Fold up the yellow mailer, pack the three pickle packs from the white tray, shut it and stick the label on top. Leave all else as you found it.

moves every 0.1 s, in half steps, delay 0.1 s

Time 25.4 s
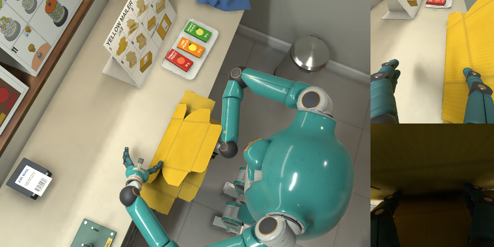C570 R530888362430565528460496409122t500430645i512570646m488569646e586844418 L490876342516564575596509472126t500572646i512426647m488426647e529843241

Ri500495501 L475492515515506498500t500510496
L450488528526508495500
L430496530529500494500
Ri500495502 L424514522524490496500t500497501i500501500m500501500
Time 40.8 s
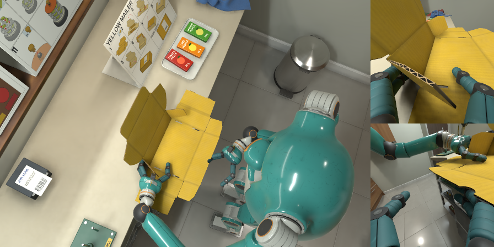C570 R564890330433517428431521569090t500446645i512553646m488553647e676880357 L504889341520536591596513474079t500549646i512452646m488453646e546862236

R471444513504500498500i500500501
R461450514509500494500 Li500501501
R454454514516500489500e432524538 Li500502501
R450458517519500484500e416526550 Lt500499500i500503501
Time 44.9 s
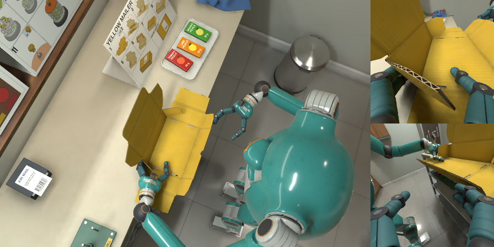C570 R576884378433527431433520572090t500446645i512553646m488554646e683878387 L503889342518535592596514476072t500544646i512453646m488457646e546863236

Lt500499500i500506500m500503500
R497500501 Lt500501500m500502500
R481494507501500498500 Lm500501500
R458484519501498494500 Li500504500
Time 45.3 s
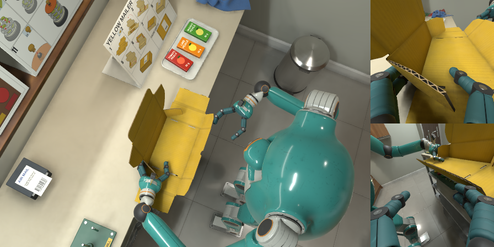C570 R576884378433527431433520572090t500446645i512553646m488554646e681878388 L503889342518535592596514476069t500543645i512455646m488460646e546863236

R442478526503496490500e436514555 Lt500502500
R440478522503496490500 Lm500499500
R439478512501498491500
R438480498498496492500i500503500
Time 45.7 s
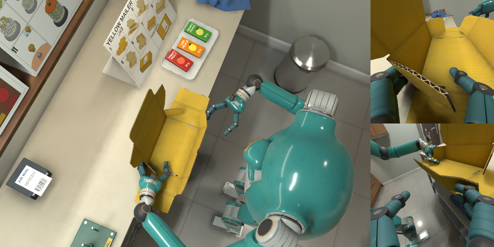C570 R565879383437533430433523571089t500446645i512551646m488554646e667880399 L503889342518535592596514476069t500543645i512455646m488459646e546863236

R446484477495494492500i500504500
R464492455494494491500
R482496440495496492500 Lt500502501
R490498435494500494500
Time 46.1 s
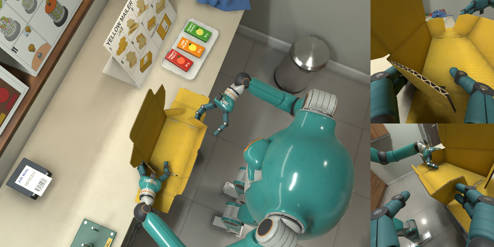C570 R555876376442534426432529567091t500446645i512554646m488554646e658882401 L503889342518535592596514476069t500544645i512455646m488459646e546863236

R495500450
R497502477i500499500
Li500503500
Ri500498500m500498500
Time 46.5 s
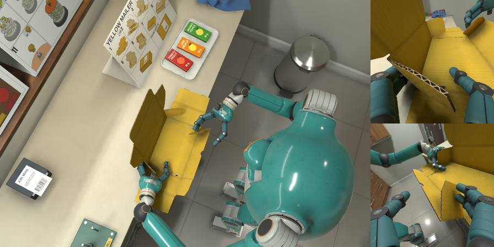C570 R555876368442534426433532567091t500446645i512555646m488554646e658883398 L503889342518535592596514476069t500543645i512455646m488459646e546862236

hold
R505498522 L501526494
R515494556m500498501e509490524 L503522495
R526496577503500499500e519486530 L504518493
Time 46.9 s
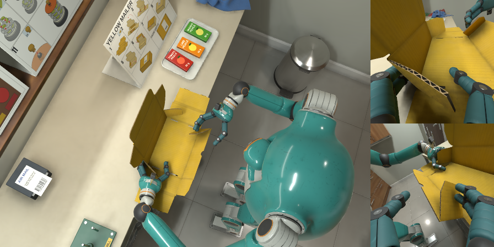C570 R556875371442534426433532567090t500446645i512553646m488553646e659882401 L503889342518536592596514476069t500543645i512455646m488459646e546862236

R530498577507500504500m500499500 L507518492
R535500573513500513500m500501500 L507518492
R537502567521500520500 L510518492
R538504565526502523500 L510518492
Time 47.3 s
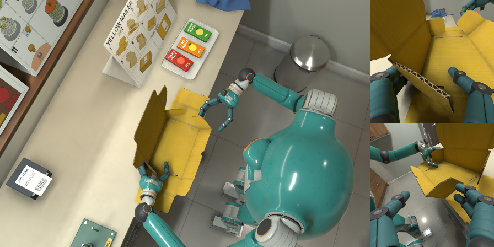C570 R563875388440535429431522569090t500446645i512553646m488552647e666878406 L504888341517536592596516476067t500541646i512455646m488459646e547863235

R536506564528502524500
R535508561526500523500e535490493 L506522494
R535512558526500523500 L504528493
R526510542520502517500 L503530495
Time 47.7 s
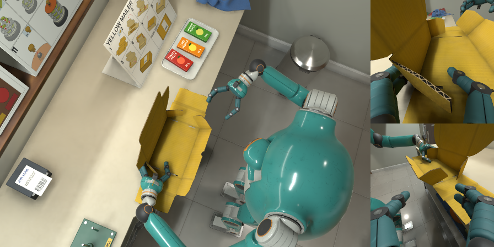C570 R571876401433537436430496571090t500446645i512553646m488553647e675876405 L504888341517536592596516476066t500539645i512455646m488459646e548863235

R512506519
R498502503502500501500
hold
hold
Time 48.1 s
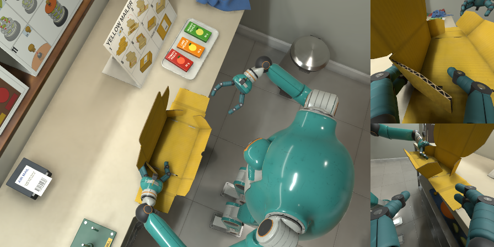C570 R573877406430537439431487571090t500446645i512553646m488553647e676875404 L504889341517535592596515476065t500539645i512455646m488459646e547863235

R472496516510498506500
R430488542526496516500
R406486555537494520500
R406492555539494521500
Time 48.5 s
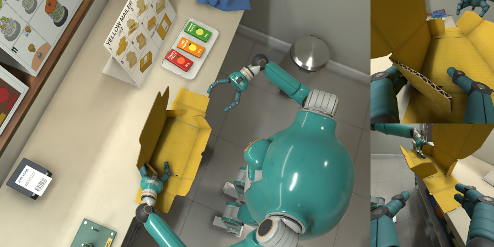C570 R564875411429539442431473567090t500446645i512553646m488553647e666875412 L504889341517535592596515476065t500539645i512455646m488459646e547863235

R413504548530496516500
R418518539516498508500
R435532526
R458542515502502501500
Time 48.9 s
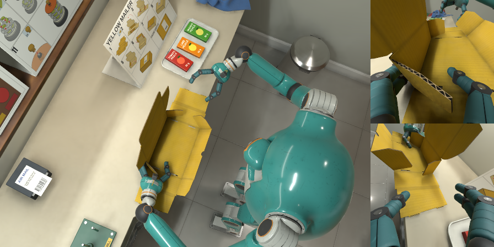C570 R544878421427542447432455558090t500446645i512553646m488553647e651874418 L504889341518535592596515476066t500539645i512455646m488459646e547863235

R481544505
R492536502e493512484
R501524498
R512518496
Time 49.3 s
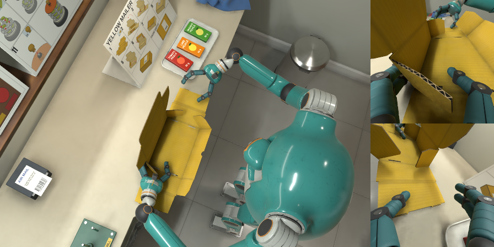C570 R542884422426541447433455559088t500447645i512553646m488553647e649876416 L504889341517535592596515476065t500539645i512455646m488459646e547863235

R518516494 L503528495
R522512495t500493501
R525498494t500489500 L500528496
R523478493503500502500t500486500 L497528498
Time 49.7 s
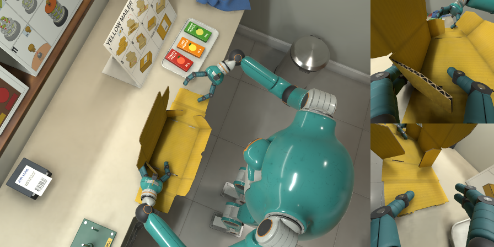C570 R545884421426541447433455560081t500455646i512553646m488553647e653876414 L504889341518535592596515476065t500539645i512455646m488458646e547863235

R537470485504502505500t500487499 L494528499
R558472474503506511500t500496499 L492528498
R574490470502506515500t500502500 L491528499
R574510475504502521500t500504500 L488528500
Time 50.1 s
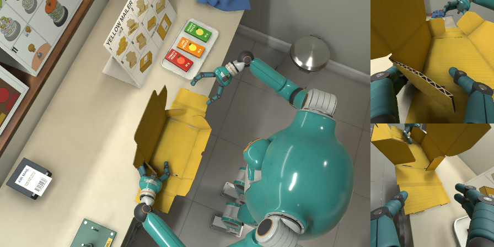C570 R556879416422538451437451560094t500442645i512553646m488553647e666878407 L503889342518535592596514475069t500544645i512456646m488458646e546863237

R553534483504500524500
R523554493505500522500t500502500 L494528499
R503548499503500514500
R497524501501500505500
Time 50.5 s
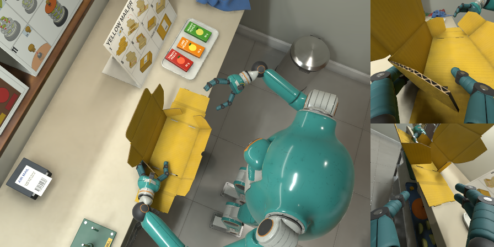C570 R565887413416527452447439559091t500445645i512553646m488553647e673880395 L502888342519536592596514475072t500547645i512457646m488458646e545862238

hold
R497502501
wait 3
R496502502
hold
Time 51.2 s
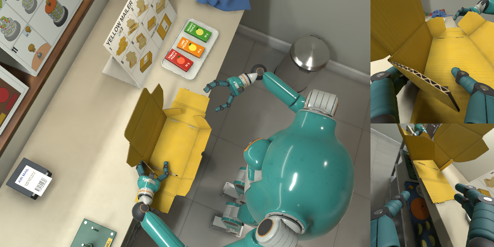C570 R565888413416526452448438558090t500445645i512553646m488553647e673880395 L502888342519536592596514475073t500548645i512457646m488458646e545862238

hold
R492502498
R472502481500496500500e478510494
R450502463500494500500
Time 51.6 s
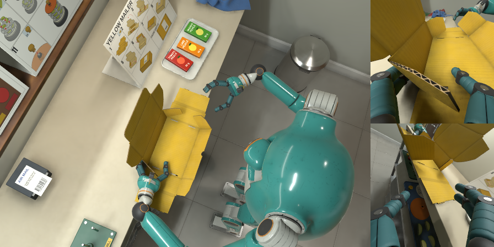C570 R563888412416526451447438558090t500445645i512553646m488553647e671881394 L502888342519536592596514475073t500547645i512457646m488458646e545862238

R443502463500494500500
R448500473500496500500
R455498485
R460498492
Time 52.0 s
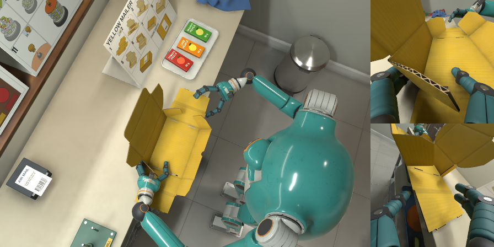C570 R552888405418526449445438556090t500445645i512553646m488553647e662883395 L502888342519536592596514475073t500548645i512457646m488458646e545862238

R476500497
R490500501
R497502501
hold
R497500501
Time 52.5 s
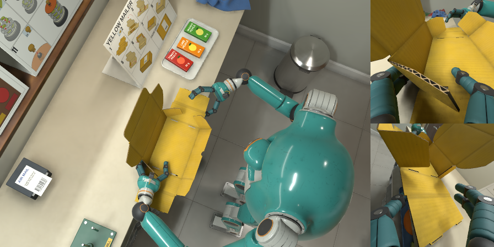C570 R549888405418526449445438556090t500445645i512553646m488553647e660883396 L502888342519536592596514475073t500548645i512457646m488458646e545862238

R497490501498498499500
R493478503497498498500
R489472507496498495500
R486470515494498494500
